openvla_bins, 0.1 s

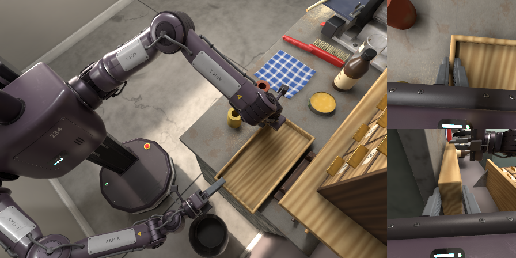R 98 188 732, 79 -59 16, -11 -39 -91, 34. L 283 -33 792, 34 13 93, 71 61 -35, 7. Camera 778, -11 -39 -91

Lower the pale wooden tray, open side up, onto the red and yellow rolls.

126 122 117 128 128 128 57 126 121 117 128 128 128 3
